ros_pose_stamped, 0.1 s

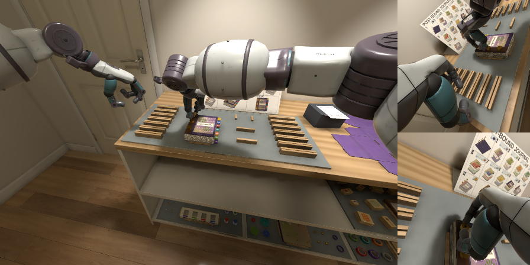R 842 139 62, 4 -1 -100, 92 -38 4, 5, tips 24 39 133, 27 73 136, 9 56 79. L 742 387 142, 0 0 -100, -76 64 0, 16, tips 24 -32 134, 26 -83 135, 9 -54 93. Base. Camera 266 16 413, 78 15 -61, 18 -98 0
right_pose: {position: {x: 0.8423, y: 0.1394, z: 0.0619}, orientation: {x: 0.830, y: 0.557, z: 0.011, w: 0.016}}
right_gripper: {position: 0.0046}
right_thumb: {thumb_x: 0.0241, thumb_y: 0.0390, thumb_z: 0.1328}
right_index: {index_x: 0.0268, index_y: 0.0726, index_z: 0.1356}
right_middle: {middle_x: 0.0087, middle_y: 0.0555, middle_z: 0.0787}
left_pose: {position: {x: 0.7420, y: 0.3870, z: 0.1419}, orientation: {x: 0.421, y: -0.907, z: 0.001, w: 0.002}}
left_gripper: {position: 0.0160}
left_thumb: {thumb_x: 0.0239, thumb_y: -0.0324, thumb_z: 0.1337}
left_index: {index_x: 0.0258, index_y: -0.0833, index_z: 0.1355}
left_middle: {middle_x: 0.0085, middle_y: -0.0543, middle_z: 0.0928}
base: {forward: 0.0000, left: 0.0000, turn_left: 0.000}

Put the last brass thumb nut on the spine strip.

right_pose: {position: {x: 0.8423, y: 0.1394, z: 0.0589}, orientation: {x: 0.830, y: 0.557, z: 0.011, w: 0.016}}
right_gripper: {position: 0.0000}
right_thumb: {thumb_x: 0.0250, thumb_y: 0.0457, thumb_z: 0.1304}
right_index: {index_x: 0.0280, index_y: 0.0659, index_z: 0.1329}
right_middle: {middle_x: 0.0087, middle_y: 0.0556, middle_z: 0.0786}
left_pose: {position: {x: 0.7421, y: 0.3872, z: 0.1416}, orientation: {x: 0.421, y: -0.907, z: 0.001, w: 0.002}}
left_gripper: {position: 0.0158}
left_thumb: {thumb_x: 0.0238, thumb_y: -0.0326, thumb_z: 0.1337}
left_middle: {middle_x: 0.0085, middle_y: -0.0543, middle_z: 0.0929}
base: {forward: 0.0001, left: -0.0002, turn_left: 0.000}
